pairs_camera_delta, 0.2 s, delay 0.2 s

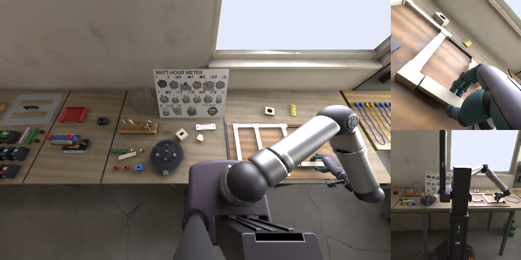R 645 184 769, 1 27 96, 0 -96 27, 18, tips 14 30 124, 22 63 125, 6 63 125, -10 43 56, -22 42 51. Base. Head 0 63. Camera 1658, 0 -45 -89

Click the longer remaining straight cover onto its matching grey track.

position x=+0 y=-2 z=+5 rotation rx=-7.3 ry=+0.1 rz=+0.0 grip=-15 thumb thumb_x=+2 thumb_y=+20 thumb_z=-6 index index_x=+0 index_y=-10 index_z=-3 middle middle_x=+0 middle_y=-10 middle_z=-4 ring ring_x=+0 ring_y=+0 ring_z=+0 little little_x=+0 little_y=+0 little_z=+0 | head pan=+0.0 tilt=-0.1
